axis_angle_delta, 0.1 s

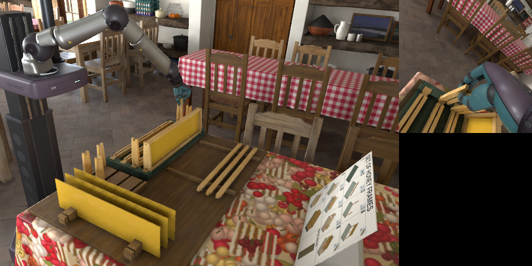R 435 503 929, -1 4 -100, 0 100 4, 5, tips 15 36 124, 24 56 125, 7 56 125, -10 43 56, -22 42 51. Base. Camera 1234 -802 1526, -41 79 -45, 88 48 5

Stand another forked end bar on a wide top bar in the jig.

position: 0.0 0.1 -0.5; rotation: 0.98 -0.11 -0.15 0.3; gripper: 0.0; thumb: 0.2 1.6 -0.6; index: -0.2 -0.8 -0.3; middle: -0.1 -0.9 -0.4; ring: 0.0 0.0 0.0; little: 0.1 -0.1 0.0
base: 0.0 0.0 0.0
